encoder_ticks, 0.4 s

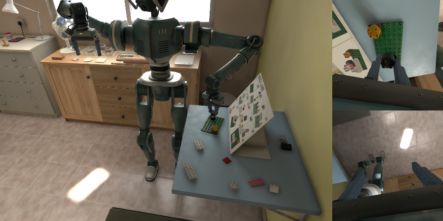R joints -3 117 33 125 -51 96 -134, 292 -297 446, 0 0 -100, 0 -100 0, 110. L joints 54 85 -87 129 -111 76 15, 250 361 106, -15 9 -99, -54 -84 1, 29. Torso joints 489. Base. Camera 1309 333 862, -79 -18 -58, -20 98 -4
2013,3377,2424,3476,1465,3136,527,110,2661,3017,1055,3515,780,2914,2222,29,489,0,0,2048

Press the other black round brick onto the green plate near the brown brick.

2013,3377,2424,3476,1465,3136,527,110,2592,2927,1019,3434,707,2843,2317,0,489,0,0,2048
